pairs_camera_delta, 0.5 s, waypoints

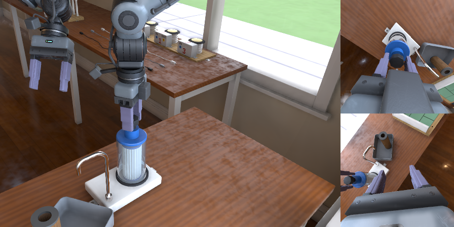R -312 -72 777, -8 100 -6, -100 -8 2, 66. L -102 19 805, -5 85 53, -29 50 -82, 45. Base. Camera 1470, 6 -85 -53

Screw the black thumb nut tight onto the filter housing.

L: position x=-1 y=+0 z=+0 rotation rx=+2.9 ry=-50.6 rz=-31.6 | base forward=+0 left=+0 turn_left=+0.0
